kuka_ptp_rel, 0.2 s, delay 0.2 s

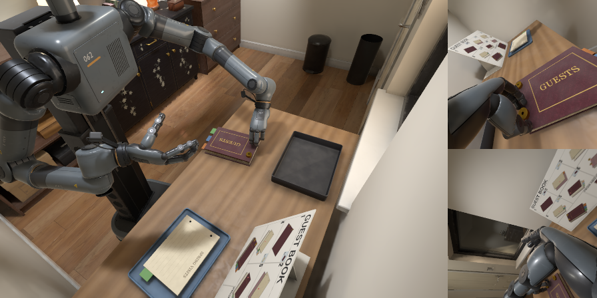R joints -33 22 8 134 -89 33 -127, 429 -170 364, 41 89 21, 87 -31 -38, 96, tips 17 -13 122, 29 106 123, 6 107 125, -18 107 121. L joints 43 47 -54 78 97 -59 -65, 581 167 47, 1 1 -100, -6 100 1, 32, tips 17 -22 124, 26 -71 125, 6 -71 125, -13 -40 67. Torso joints 742. Camera 712 -590 812, -23 64 -73, 95 29 -5

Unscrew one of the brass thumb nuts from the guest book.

R: PTP_REL {A1 -0.08, A2 0.00, A3 -0.05, A4 0.13, A5 -0.10, A6 -0.05, A7 0.05}
L: PTP_REL {A1 5.67, A2 -7.83, A3 -2.03, A4 -13.42, A5 -1.59, A6 -10.76, A7 -18.76}
L: GRIP(32.7)
